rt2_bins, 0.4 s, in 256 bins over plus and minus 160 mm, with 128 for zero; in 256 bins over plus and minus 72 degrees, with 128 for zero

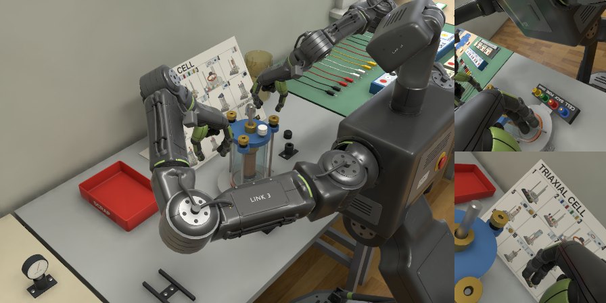R 406 -35 219, 2 1 -100, 94 34 2, 38, tips 15 20 124, 24 73 126, 6 73 125, -10 40 65, -22 39 57. L 328 277 272, 0 1 -100, 35 94 1, 35, tips 15 -21 125, 24 -72 125, 7 -72 125, -10 -41 65, -21 -39 60. Base. Camera -288 909 965, 53 -59 -62, -74 -67 1

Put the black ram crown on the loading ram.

0 141 71 77 128 129 128 154 128 128 128 128 128 128 128 128 128 128 128 128 128 128 128 128 128 128 128 128 128 160 128 128 128 128 128 128 128 128 128 128 128 128 128 128 128 128 128 128
